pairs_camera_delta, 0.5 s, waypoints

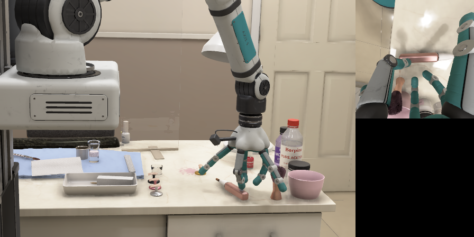R 179 163 1465, -3 98 21, 52 -16 84, 38, tips 0 -27 146, 113 -36 129, 16 22 146, -16 22 146, -113 -36 129. Camera 504, 3 -98 -21

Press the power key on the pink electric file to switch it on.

position x=-1 y=+6 z=+1 rotation rx=+0.1 ry=+0.0 rz=+0.0 grip=+1 thumb thumb_x=+0 thumb_y=+0 thumb_z=+0 index index_x=-1 index_y=+0 index_z=+1 middle middle_x=+0 middle_y=+0 middle_z=+0 ring ring_x=+0 ring_y=+0 ring_z=+0 little little_x=+1 little_y=+0 little_z=+1
